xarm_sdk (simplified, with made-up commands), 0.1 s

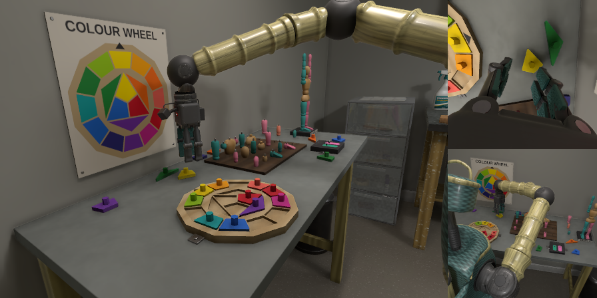R 738 243 78, -1 0 -100, 98 -18 -1, 50. Base. Camera 62 571 297, 80 -53 -27, -56 -83 -4
arm.set_servo_cartesian([738.1, 242.8, 78.2, -179.5, 0.3, 79.7])
arm.set_gripper_position(379)
base.move(0.0, 0.0, 0.0)

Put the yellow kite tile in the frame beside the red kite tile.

arm.set_servo_cartesian([755.3, 249.9, 72.2, -180.1, -0.1, 81.6])
